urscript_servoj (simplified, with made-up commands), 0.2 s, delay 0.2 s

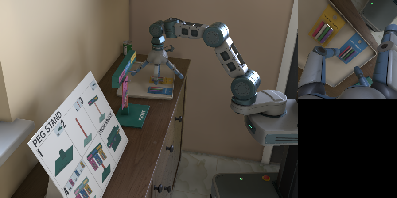R joints -18 49 30 71 0 79 -111, 604 -181 77, -1 0 -100, 17 99 0, 67, tips 0 -43 158, 124 0 138, 0 43 157, -124 0 138. Torso joints 494. Base. Camera 753 1567 931, -5 -87 -49, -100 5 2
servoj([-0.3087, 0.8484, 0.5314, 1.2444, 0.0003, 1.3730, -1.9444])
rq_move(149)
set_thumb([0.000, -0.043, 0.158])
set_index([0.124, 0.000, 0.138])
set_middle([0.000, 0.043, 0.157])
set_ring([-0.124, 0.000, 0.138])
set_torso([0.494])
set_base([0.000, 0.000, 0.0000])

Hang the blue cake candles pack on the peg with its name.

servoj([-0.3302, 0.8737, 0.5557, 1.3079, -0.0009, 1.2836, -1.9473])
set_thumb([0.000, -0.042, 0.158])
set_base([0.000, 0.000, -0.0001])
